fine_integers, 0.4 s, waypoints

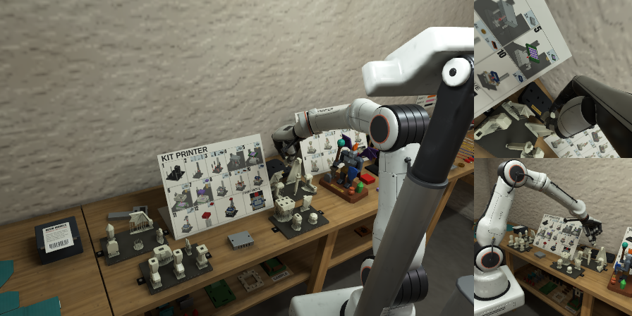R 741 9 159, 21 -32 -92, 92 39 7, 2, tips 22 52 176, 22 86 178, 10 64 89, -14 61 80, -31 59 72. Base. Camera -382 518 853, 83 -22 -51, -22 -97 6
74090,928,15920,15487,23015,-2136,214,2213,5150,17607,2206,8561,17782,952,6428,8920,-1431,6124,7968,-3138,5930,7242,0,0,0

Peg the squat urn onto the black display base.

82767,-3511,13816,15566,22894,-2074,0,2397,6674,17110,2513,7051,17293,938,6386,8963,-1465,6130,7967,-3071,5899,7290,-58,-18,0
